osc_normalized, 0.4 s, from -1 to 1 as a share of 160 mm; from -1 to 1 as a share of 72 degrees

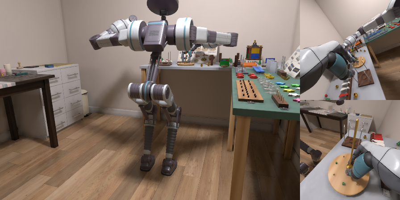R 673 -93 841, -43 -3 -90, -6 100 0, 8, tips 21 37 153, 24 77 154, 9 54 85. L 573 241 1088, 7 -37 -93, -19 91 -38, 32, tips 21 -32 153, 30 -84 155, 6 -84 154. Base. Camera -1533 -491 1032, 91 33 -26, 34 -94 -2

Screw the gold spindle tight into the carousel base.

[0.003, -0.018, -0.004, -0.005, 0.000, -0.507, 1.00, 0.000, 0.000, 0.000, 0.000, 0.000, 0.000, 0.000, 0.000, -0.024, 0.000, 0.000, 0.000, 0.000, 0.000, 0.000, 0.47, 0.000, 0.000, 0.000, 0.000, 0.000, 0.000, 0.000, 0.000, 0.000, 0.000, 0.000, 0.000]
